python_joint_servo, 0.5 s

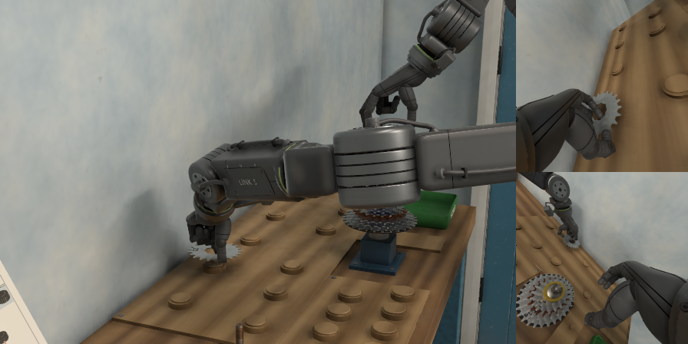R joints 138 32 -115 132 83 -66 94, 412 -53 219, 0 0 -100, 99 11 0, 50, tips 13 8 105, 20 70 105, 5 71 105, -8 34 56, -18 33 50. L joints 88 37 -103 68 113 -43 -32, 642 169 32, 0 0 -100, -61 79 0, 13, tips 14 -21 91, 15 -55 92, 6 -38 53, -8 -35 47, -18 -34 43. Torso joints 689. Base. Camera 155 1147 498, 37 -88 -28, -92 -39 -1
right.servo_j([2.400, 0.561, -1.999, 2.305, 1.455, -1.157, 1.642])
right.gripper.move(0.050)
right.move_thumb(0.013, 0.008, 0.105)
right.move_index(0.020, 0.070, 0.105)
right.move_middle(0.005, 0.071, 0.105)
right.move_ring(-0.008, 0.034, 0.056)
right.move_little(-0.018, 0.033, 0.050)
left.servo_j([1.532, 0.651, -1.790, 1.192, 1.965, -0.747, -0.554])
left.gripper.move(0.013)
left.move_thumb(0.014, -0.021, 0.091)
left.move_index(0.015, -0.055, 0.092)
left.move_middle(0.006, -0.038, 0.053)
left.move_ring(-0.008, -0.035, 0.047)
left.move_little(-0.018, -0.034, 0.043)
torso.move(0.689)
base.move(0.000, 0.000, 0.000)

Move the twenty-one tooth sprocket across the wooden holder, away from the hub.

right.move_thumb(0.013, 0.007, 0.105)
right.move_little(-0.018, 0.033, 0.051)
left.servo_j([1.527, 0.651, -1.790, 1.194, 1.960, -0.741, -0.552])
left.gripper.move(0.000)
left.move_thumb(0.015, -0.027, 0.089)
left.move_index(0.017, -0.045, 0.087)
left.move_middle(0.006, -0.037, 0.053)
left.move_ring(-0.009, -0.035, 0.047)
